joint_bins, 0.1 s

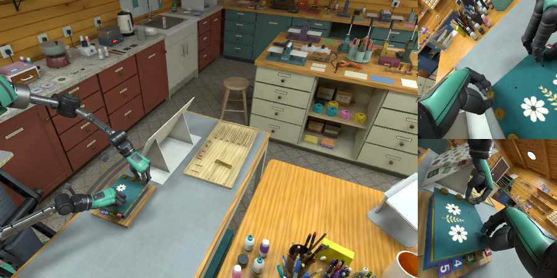R joints 28 14 -49 86 23 -31 5, 517 75 82, 32 28 -91, 66 62 42, 3, tips 15 38 124, 23 56 126, 6 56 126, -10 40 66, -21 39 60. L joints 41 45 -52 85 49 -49 13, 558 220 78, 1 2 -100, -94 33 0, 11, tips 15 -34 124, 24 -62 125, 6 -58 124, -10 -41 57, -21 -41 51. Torso joints 351. Base. Camera 988 -568 977, -12 78 -61, 99 17 1

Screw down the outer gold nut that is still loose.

128 128 128 128 128 128 128 40 128 128 128 128 128 128 128 128 128 128 128 128 128 128 128 128 128 128 128 128 128 128 0 128 128 127 128 128 128 128 128 128 128 128 128 128 127 127 128 128 128 128
